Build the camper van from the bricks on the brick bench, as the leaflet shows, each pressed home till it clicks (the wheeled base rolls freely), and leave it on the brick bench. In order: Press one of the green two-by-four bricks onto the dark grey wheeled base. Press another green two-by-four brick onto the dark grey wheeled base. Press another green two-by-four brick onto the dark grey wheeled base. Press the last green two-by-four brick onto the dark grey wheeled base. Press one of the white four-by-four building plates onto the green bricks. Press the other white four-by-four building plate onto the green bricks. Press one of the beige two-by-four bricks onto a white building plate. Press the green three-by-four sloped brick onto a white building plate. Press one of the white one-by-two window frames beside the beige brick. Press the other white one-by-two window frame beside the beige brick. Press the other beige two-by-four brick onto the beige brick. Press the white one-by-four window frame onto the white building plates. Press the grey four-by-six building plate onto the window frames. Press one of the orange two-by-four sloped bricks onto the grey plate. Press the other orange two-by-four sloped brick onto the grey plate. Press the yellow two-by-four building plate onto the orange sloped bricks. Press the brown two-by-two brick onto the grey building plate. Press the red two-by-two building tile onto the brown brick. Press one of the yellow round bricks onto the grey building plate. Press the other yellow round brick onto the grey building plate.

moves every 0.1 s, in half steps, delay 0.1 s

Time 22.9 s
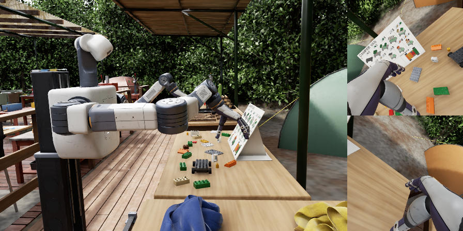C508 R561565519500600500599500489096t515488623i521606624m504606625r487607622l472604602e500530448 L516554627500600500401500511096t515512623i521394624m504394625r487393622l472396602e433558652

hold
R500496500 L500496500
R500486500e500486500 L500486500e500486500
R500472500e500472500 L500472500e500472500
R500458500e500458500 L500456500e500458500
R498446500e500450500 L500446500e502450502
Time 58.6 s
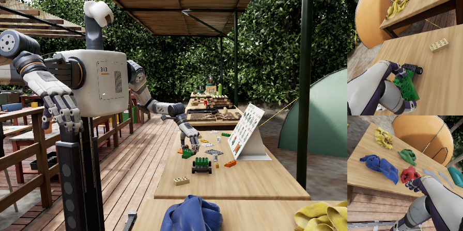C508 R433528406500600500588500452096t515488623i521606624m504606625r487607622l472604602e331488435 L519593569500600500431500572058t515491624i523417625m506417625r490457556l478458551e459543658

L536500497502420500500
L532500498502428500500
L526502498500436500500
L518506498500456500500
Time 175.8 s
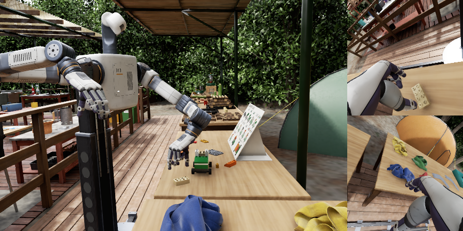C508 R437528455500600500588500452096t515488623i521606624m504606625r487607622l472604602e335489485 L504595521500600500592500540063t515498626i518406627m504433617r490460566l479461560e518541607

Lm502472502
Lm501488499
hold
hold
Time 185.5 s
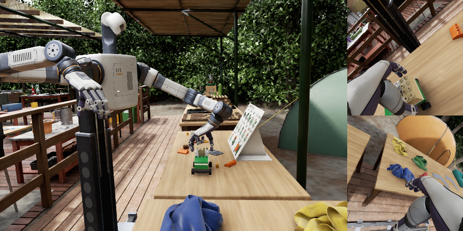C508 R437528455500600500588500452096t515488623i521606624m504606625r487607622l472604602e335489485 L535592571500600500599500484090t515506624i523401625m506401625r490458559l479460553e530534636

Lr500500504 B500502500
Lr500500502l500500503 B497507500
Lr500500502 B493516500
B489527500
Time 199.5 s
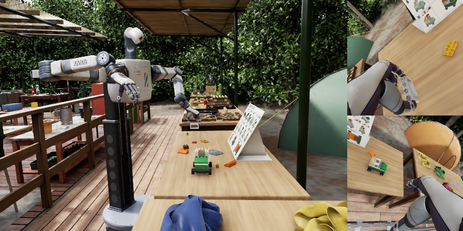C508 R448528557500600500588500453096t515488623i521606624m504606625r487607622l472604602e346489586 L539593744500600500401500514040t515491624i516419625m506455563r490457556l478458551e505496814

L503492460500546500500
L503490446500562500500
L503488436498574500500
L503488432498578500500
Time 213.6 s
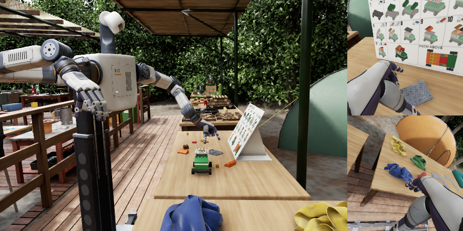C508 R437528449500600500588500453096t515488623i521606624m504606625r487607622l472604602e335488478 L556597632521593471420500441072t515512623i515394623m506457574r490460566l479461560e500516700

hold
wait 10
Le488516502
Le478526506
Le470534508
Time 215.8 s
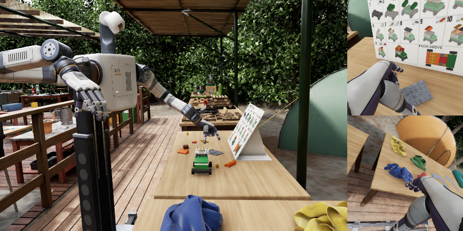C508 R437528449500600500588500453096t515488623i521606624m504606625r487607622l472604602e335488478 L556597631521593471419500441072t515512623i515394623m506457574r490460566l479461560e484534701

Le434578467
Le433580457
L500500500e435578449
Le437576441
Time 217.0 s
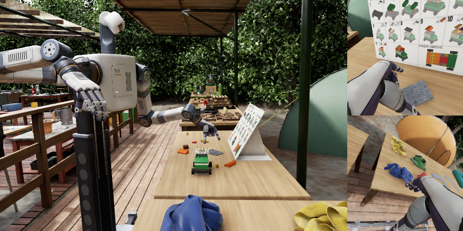C508 R437528449500600500588500453096t515488623i521606624m504606625r487607622l472604602e336489477 L556597632521593471419500441072t515512623i515394623m506457574r490460566l479461560e456567676

hold
L500510498t500493501i500512502
L500524498t500488501
L502542496t500487501
L502554496t500491499i500507500
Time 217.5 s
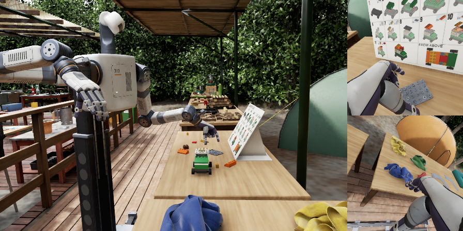C508 R437528449500600500588500453096t515488623i521606624m504606625r487607622l472604602e336489477 L556600631521593471419500441058t515504624i515405625m506457574r490460566l479461560e456567676

L502558498t500495500i500505499
L500556500t500494501i500506501e492504490
L500544500t500499500i500501499e494502494
L500530498t499499499
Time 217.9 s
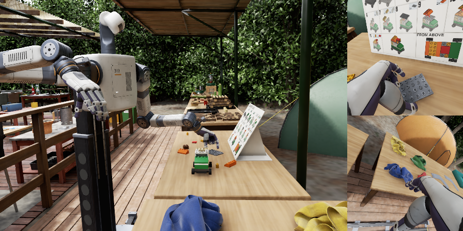C508 R437528449500600500588500453096t515488623i521606624m504606625r487607622l472604602e336489477 L556610631521593471419500441046t515495625i515411625m506457574r490460566l479461560e454569673

L500516500
hold
hold
hold
L500506500t499499498i500504495
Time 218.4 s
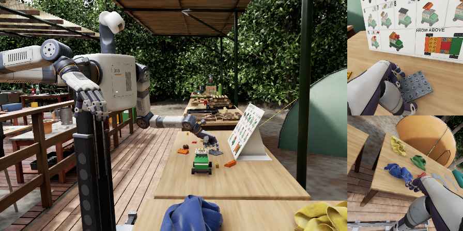C508 R437528449500600500588500453096t515488623i521606624m504606625r487607622l472604602e336488478 L556613631521593471419500441047t515495623i515411624m506457574r490460566l479461560e453569673

L500512500t500496493i500505492
L500516500i500504492
L502516500t499494492i500504492
Lt498493491i500504492
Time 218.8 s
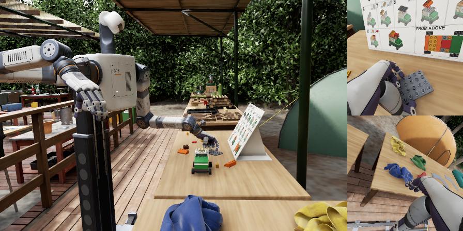C508 R437528449500600500588500453096t515488623i521606624m504606625r487607622l472604602e335488478 L556615631521593471419500441041t517493617i515416616m506457574r490460566l479461560e453569672

L502508502t499493492i501505493
L500500500t499497500i500502501
L500494500t499496503i500505503m500500498r500500498l500500498
L500484500i500506503m500500497r500500497
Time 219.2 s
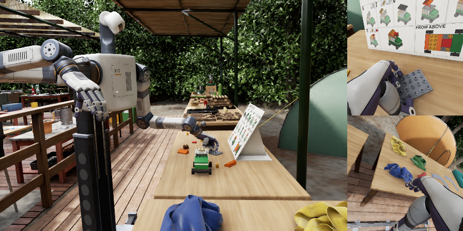C508 R437528449500600500588500453096t515488623i521606624m504606625r487607622l472604602e335488478 L556615631521593471419500441035t516488611i515418611m506457574r490460566l479461560e453570672

L500478500t500495498i500507497m500500497l500500497
L500466500t500493496i501507496m500500497r500500497
L500456500t500492496m500500497r500500497l500500498
L500450500t500491498i501507498m500500497l501499498e512492514
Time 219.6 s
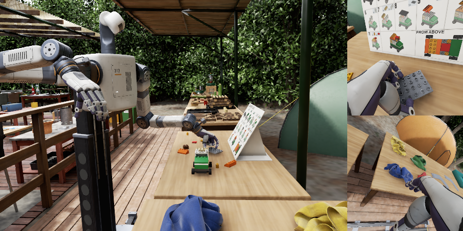C508 R437528449500600500588500453096t515488623i521606624m504606625r487607622l472604602e335488478 L556611631521593471419500441035t516488612i515419611m506456570r490460562l479461557e453569673

L500452500t500491498i501509498m500500497r500499498l501499498
L502462500
L502474500t500490498i501511498m500500497r500499498l500500498
L500486500
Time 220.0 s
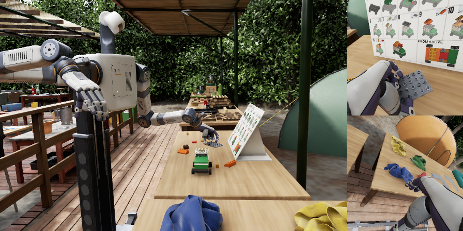C508 R437528449500600500588500453096t515488623i521606624m504606625r487607622l472604602e336489478 L556602631521593471419500441035t516488611i515418611m506456567r490459560l479460554e455568675

L500494500t500488498i502512497m500500497r499499497l500500498
hold
hold
L494494482500506500500m500499499r500499498l500499499
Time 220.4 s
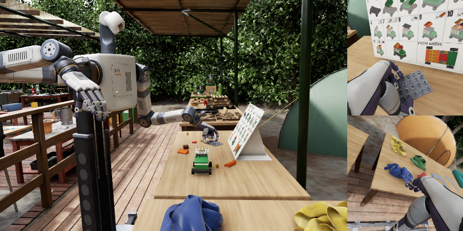C508 R437528449500600500588500453096t515488623i521606624m504606625r487607622l472604602e336489477 L556601631521593471419500441035t515488611i515418611m506456564r490458557l479460552e456568675

L485484460500516500500
L475470430500530500500
L467460408500538500500e524494510
L460454391500546500500e536494505
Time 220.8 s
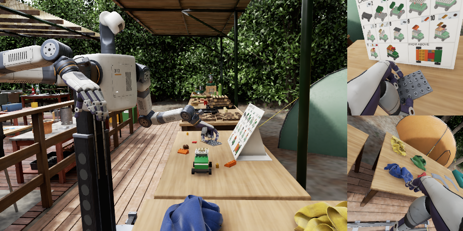C508 R437528449500600500588500453096t515488623i521606624m504606625r487607622l472604602e336489477 L553597622517593469412500452036t515488611i515418611m506455563r490457556l478459551e457568675

L458450381500550500500e546496497
L458452377498554500500e554500487
L458454377498552500500e560504477
L458466383498550502500
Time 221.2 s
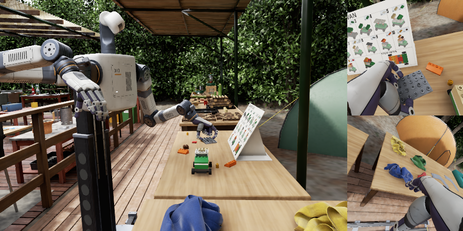C508 R437528449500600500588500453096t515488623i521606624m504606625r487607622l472604602e336488477 L545588599506593465401500483036t515488611i515418611m506455563r490457556l478459551e465567675

L460476393500546500500
L471488416500536500500
L479494440498526500500
L490498468498514502500
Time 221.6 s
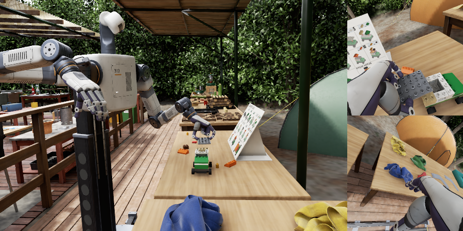C508 R437528449500600500588500453096t515488623i521606624m504606625r487607622l472604602e336489477 L538584580497594465401501510036t515488611i515418611m506455563r490457556l478459551e475569668

hold
hold
hold
L496504482498502500500
L491508464
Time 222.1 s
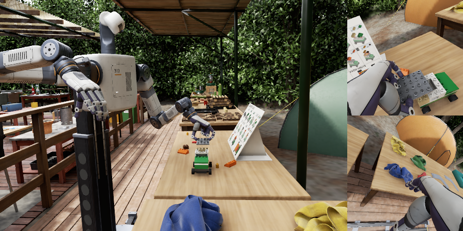C508 R437528449500600500588500453096t515488623i521606624m504606625r487607622l472604602e336489477 L537584577495593465401500515036t515488611i515418611m506455563r490457556l478459551e477569666

L487512450496504500500
L487514450
L489514456498502502500
L491514462498502502500
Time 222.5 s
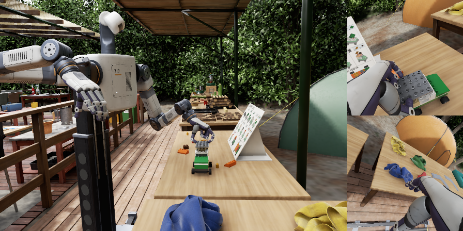C508 R437528449500600500588500453096t515488623i521606624m504606625r487607622l472604602e336489477 L535586569494593463401500517036t515488611i515418611m506455563r490457556l478459551e476571660

L496518478
L498520490
L500516500
L498512500
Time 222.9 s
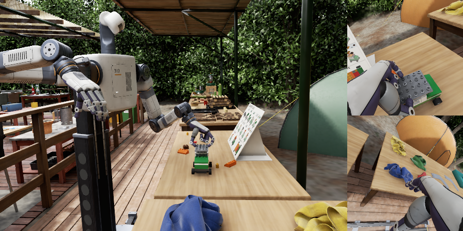C508 R437528449500600500588500453096t515488623i521606624m504606625r487607622l472604602e336489477 L534589564493592462402499518036t515488611i515418611m506455563r490457556l478459551e476573656

hold
hold
hold
L500498500
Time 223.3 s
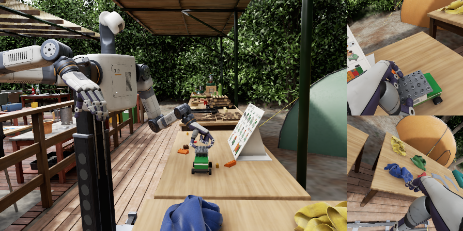C508 R437528449500600500588500453096t515488623i521606624m504606625r487607622l472604602e336489477 L534590564493592462402499518036t516488611i515418611m506455563r490457556l478459551e475573657

L500494500
hold
hold
L500500502500500502500
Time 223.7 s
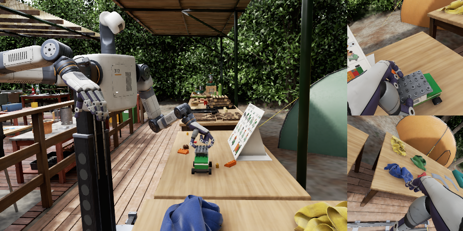C508 R437528449500600500588500453096t515488623i521606624m504606625r487607622l472604602e336489477 L534590564493592462402499518036t515488611i515418611m506455563r490457556l478459551e475573656

L500504502
hold
L500504500
hold
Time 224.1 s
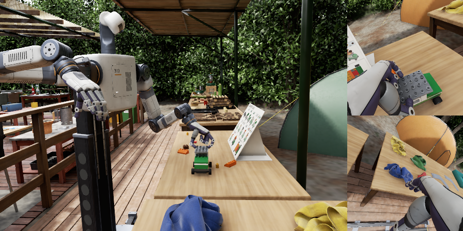C508 R437528449500600500588500453096t515488623i521606624m504606625r487607622l472604602e336489477 L534590564492592462402498518036t515488611i515418611m506455563r490457556l478459551e475573657

hold
hold
Lt502481496i502519495r500500501
L500506500t503471492i504527490m500500501
L500510500t503469490i504529488
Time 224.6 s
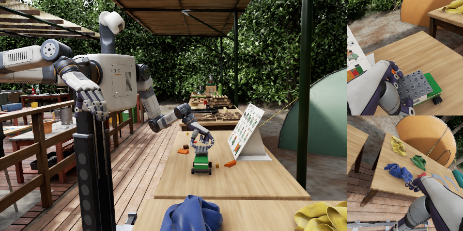C508 R437528449500600500588500453096t515488623i521606624m504606625r487607622l472604602e336489477 L534590564492592462402498518036t515488611i515418611m506455563r490457556l478459551e475573656

L500518500m500499500r500499499
L500524502l500499500
L500530502i505529489
L500536502
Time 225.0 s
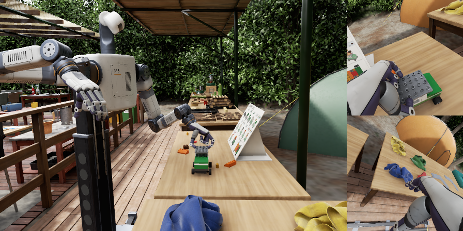C508 R437528449500600500588500453096t515488623i521606624m504606625r487607622l472604602e336489477 L534591564492592462402499518036t516488611i515419610m506455563r490457556l478459551e475573657

L500540502
L500546502e492500508
L500552502e490500508
L500558504e486502504
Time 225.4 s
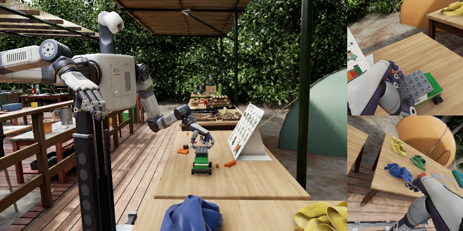C508 R436528449500600500588500453096t515488623i521606624m504606625r487607622l472604602e335488478 L534591564493592461402501519036t519488611i516419610m506455563r490457556l478458551e475573657

L500560504
hold
hold
L502554504506498506500
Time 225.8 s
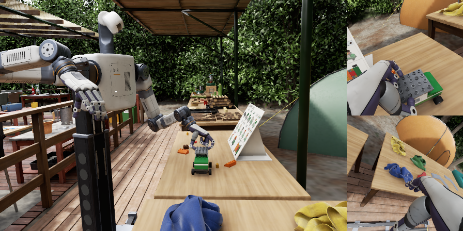C508 R436528449501600500588499453096t515488623i521606624m504606625r487607622l472604602e335488478 L534592564494591460402502519037t520488610i517418608m506455563r490457556l478458551e474573658

hold
hold
hold
hold
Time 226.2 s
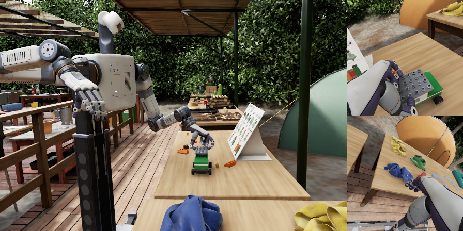C508 R436528449500600500588500453096t515488623i521606624m504606625r487607622l472604602e335488478 L534593564494592460402502519037t520488610i517418608m506455563r490457556l478458551e475573658

hold
L500524504t499482497i501517497
L500500504t500498500i500502500
L500494500t500502502i499498503
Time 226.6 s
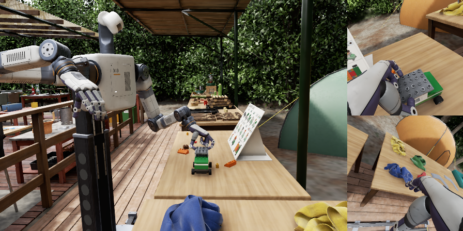C508 R436528449500600500588500453096t515488623i521606624m504606625r487607622l472604602e335488478 L534593564494592461402501519037t520489610i517418608m506455563r490457556l478458551e475573658

L500490500t500504505i500496507
L500474500500496500500t500508510i500492512m500501502r500501502l500501501
L506458502502494500500t498516513i500483514m500501505r500502503l501502503
L524452504506486498500t497521508i499483509m500500506r500502507l501502506
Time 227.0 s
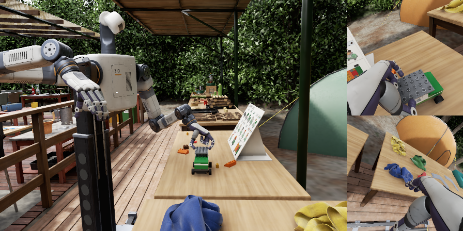C508 R437528449500600500588500453096t515488623i521606624m504606625r487607622l472604602e336489477 L534590565492592463402499518044t520493615i517414616m506455564r490457556l478458551e476573657

L546458509514474498500t499515502m500500506r500500504l500501504
L574474515522454500500t497507499i499495499m500500505r500501503
L596488521530440502500m500501504r500500502l500500502
L606502521532434504500m500501503e569484401
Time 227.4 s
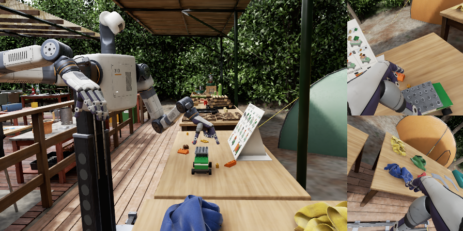C508 R437527449500600500588500453096t515488623i521606624m504606625r487607622l472604602e336489477 L542582567498595469400499501071t517512623i516396624m506455571r490458562l478460556e482573648

L606514521532436506500r500500502
L596538519530442508500r500500502l501500501
L584556517526448508500
L564560513518460508500r500501501l500500501
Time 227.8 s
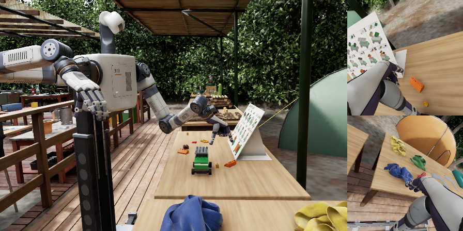C508 R437528449500600500588500453096t515488623i521606624m504606625r487607622l472604602e336489477 L562585571503599489408499460072t515513623i515394624m506456574r490459564l478460558e494569631

L544546509512472506500r500501501l500501501
L524528506
hold
hold
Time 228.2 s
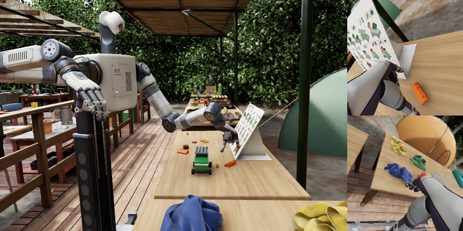C508 R437528449500600500588500453096t515488623i521606624m504606625r487607622l472604602e336489477 L571594574500600499419499442072t515513623i515394624m506456574r490460566l478461559e498566622

hold
hold
hold
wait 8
L500510500502492500500t500486502i500511502
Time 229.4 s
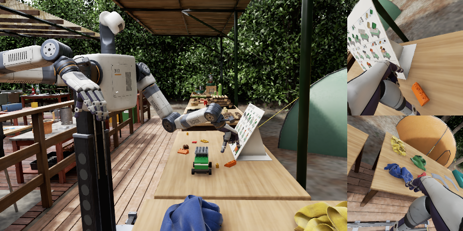C508 R437528449500600500588500453096t515488623i521606624m504606625r487607622l472604602e336489477 L571594574500600499418500442072t515513623i515394624m506456574r490460566l479461559e498566622

L498522498502486500500
L498542496502478500500t500493501i500507501
L496554496502476500500i500504500
L498562500502480500500
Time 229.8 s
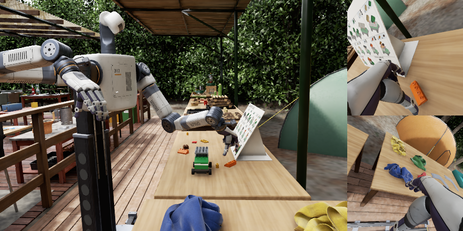C508 R437528449500600500588500453096t515488623i521606624m504606625r487607622l472604602e336489477 L571600574500600500425500434056t515502625i515405626m506456574r490460566l479461559e498566619

L498560500
L500548502500496500500t500500499
L500532500t500497500
L500516500t500495501i500504501
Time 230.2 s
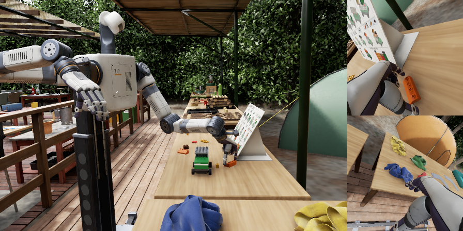C508 R437528449500600500588500453096t515488623i521606624m504606625r487607622l472604602e336489477 L571610574500600501430501429056t515503624i515407626m506456574r490460566l479461559e496567616

Lt500482501i500518500m500500498r500499498l500499498
Lt500496500i500504500m500500501r499500500l501500500
Lt500483499i501516499m500500498r500500498l501500498
Lt500506499i500490499m500500501r500500501l500500501
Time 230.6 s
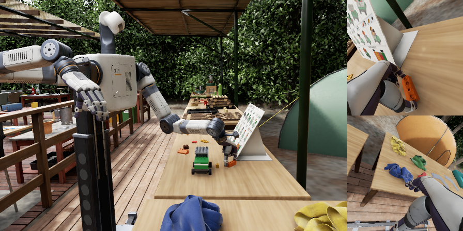C508 R437528449500600500588500453096t515488623i521606624m504606625r487607622l472604602e336489477 L571611574500600501430501429042t515493625i515416626m506457574r490460565l479461559e495567616

Lt500501500i500502500
Lt501493500i501511499m500500498r500500498l500499499
Lt501481499i502523498m500500497l501500497
Lr500500497l501499497
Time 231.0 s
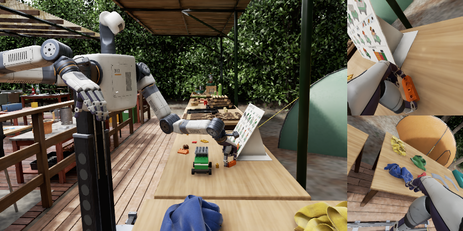C508 R437528449500600500588500453096t515488623i521606624m504606625r487607622l472604602e336489477 L571611574500600501430501429040t515493625i516419626m506456572r490460564l479460558e495567616

L500498500t500479498i501519497m500500497r500500497l501499498
L500494500i501519497m500500497r500500497l500500498
L500488500t501479498m500500497l500500498
L500482500m500500497r500500497l500500498e508496506
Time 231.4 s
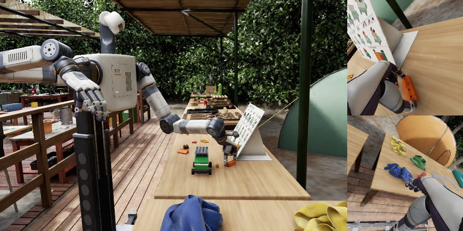C508 R437528449500600500588500453096t515488623i521606624m504606625r487607622l472604602e336489477 L571611574500600501430501429039t515492625i515419626m506456568r490460561l479460555e495567616

L500472500
L500460500t501480498m500500497r500499497l500499498
L500454498
L500452500
